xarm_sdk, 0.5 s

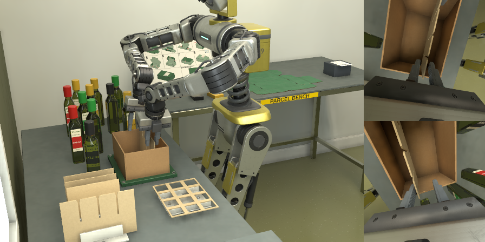R 393 -13 888, 21 0 -98, 98 3 21, 42. L 373 145 891, 5 -31 -95, -100 -3 -4, 22. Base. Camera 714 1587 1522, -28 -89 -35, -95 31 -3
right.set_servo_cartesian([392.5, -13.0, 888.0, 168.1, 0.0, 91.5])
right.set_gripper_position(327)
left.set_servo_cartesian([372.8, 144.8, 890.6, -177.6, -18.1, -89.3])
left.set_gripper_position(171)
base.move(0.0, 0.0, 0.0)

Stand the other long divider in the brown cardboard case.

right.set_servo_cartesian([392.4, -13.0, 888.0, 168.0, 0.1, 91.6])
left.set_servo_cartesian([404.6, 182.0, 937.5, -177.2, -18.7, -81.1])
